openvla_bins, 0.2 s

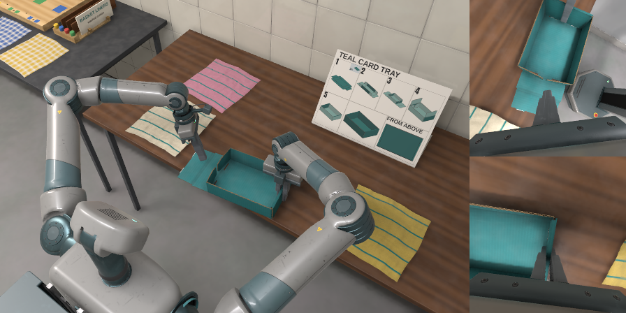R 162 134 1486, 3 64 77, 88 34 -32, 9. L -113 -1 1515, 27 73 63, -3 66 -75, 0. Base. Camera 1257, -4 -64 -77

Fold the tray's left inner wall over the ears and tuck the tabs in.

128 128 128 128 128 128 8 118 129 127 117 115 105 0 128 128 128
